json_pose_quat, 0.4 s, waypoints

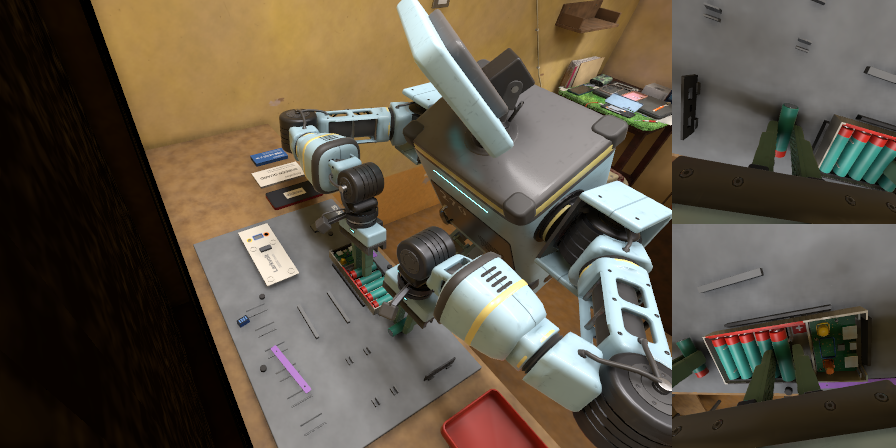R 410 -11 857, 1 23 -97, 2 -97 -23, 22. L 410 142 848, -1 0 -100, 9 -100 0, 17. Base. Camera 754 408 1483, -39 -62 -68, -87 49 5
{"right": {"position": [0.410, -0.011, 0.857], "rotation": [0.114, -0.993, -0.011, -0.004], "gripper": 0.022}, "left": {"position": [0.410, 0.142, 0.848], "rotation": [0.001, 0.999, 0.043, -0.003], "gripper": 0.017}, "base": [0.000, 0.000, 0.000]}

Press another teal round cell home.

{"right": {"position": [0.411, -0.020, 0.869], "rotation": [0.069, -0.998, -0.011, 0.001]}, "left": {"position": [0.410, 0.143, 0.847], "gripper": 0.000}}
